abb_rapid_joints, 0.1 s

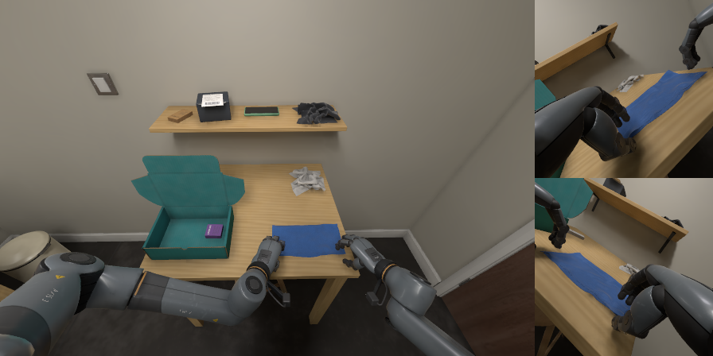R joints -22 52 -25 110 -12 -5 58, 465 -257 816, 37 25 -90, 87 25 43, 29, tips 16 24 124, 26 70 124, 6 70 124, -15 70 121. L joints 44 40 -100 105 -33 -61 118, 462 -36 815, 38 -23 -90, -88 22 -43, 30, tips 17 -24 123, 26 -70 124, 6 -70 125, -15 -70 121. Torso joints 699. Base. Head 0 42. Camera 134 0 1461, 74 0 -67, 0 -100 0
T_ROB_R: MoveAbsJ [-21.6,52.0,-24.9,109.6,-12.5,-4.5,57.7], vmax, fine, tool0;
T_ROB_R: g_MoveTo 29.3;
T_ROB_R: Set_thumb [16.5,24.0,123.6];
T_ROB_R: Set_index [25.6,69.6,124.3];
T_ROB_R: Set_middle [5.6,69.9,124.3];
T_ROB_R: Set_ring [-14.6,69.5,120.8];
T_ROB_L: MoveAbsJ [44.2,39.9,-100.0,104.6,-32.7,-61.4,118.4], vmax, fine, tool0;
T_ROB_L: g_MoveTo 29.5;
T_ROB_L: Set_thumb [16.7,-23.7,123.4];
T_ROB_L: Set_index [25.6,-69.5,124.5];
T_ROB_L: Set_middle [5.6,-70.0,124.6];
T_ROB_L: Set_ring [-14.6,-70.0,121.0];
Set_torso [699.3];
Set_base [0.0,0.0,0.0];
Set_head [0.0,42.0];

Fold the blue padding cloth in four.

T_ROB_R: MoveAbsJ [-23.6,54.4,-23.4,112.7,-11.8,-5.2,58.6], vmax, fine, tool0;
T_ROB_R: Set_thumb [16.9,23.7,123.3];
T_ROB_R: Set_index [25.2,69.7,124.3];
T_ROB_R: Set_middle [5.6,69.8,124.4];
T_ROB_R: Set_ring [-14.4,69.9,120.9];
T_ROB_L: MoveAbsJ [44.3,41.7,-99.5,108.4,-31.9,-62.7,116.7], vmax, fine, tool0;
T_ROB_L: g_MoveTo 29.6;
T_ROB_L: Set_thumb [17.0,-23.4,123.5];
T_ROB_L: Set_index [25.7,-69.6,124.5];
T_ROB_L: Set_middle [5.6,-70.8,125.3];
T_ROB_L: Set_ring [-14.5,-69.8,121.2];
Set_base [-0.1,0.0,0.0];
Set_head [-0.1,42.0];
